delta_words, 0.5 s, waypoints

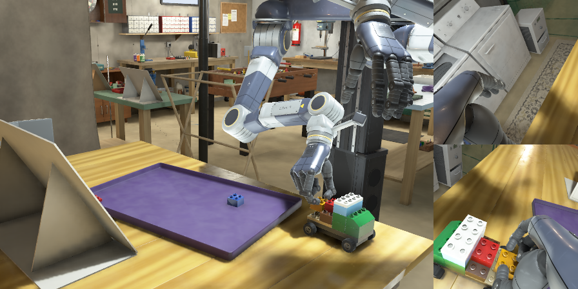R 243 391 893, 23 94 -25, -74 0 -67, 13, tips 17 28 106, 17 66 109, 7 44 66, -10 42 59, -21 41 53. L 247 127 712, -16 99 -2, -19 -1 98, 96, tips 15 12 123, 21 -106 124, 4 -106 125, -13 -107 122, -28 -104 102. Base. Camera 1426, 0 27 96, 100 -1 0

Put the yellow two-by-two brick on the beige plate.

R right 4 down 6 near 4 ccw 1 tipright 1 close 13t500503498i500497499m500500500r500500500l500500500 L right 0 tipaway 0 B500500500
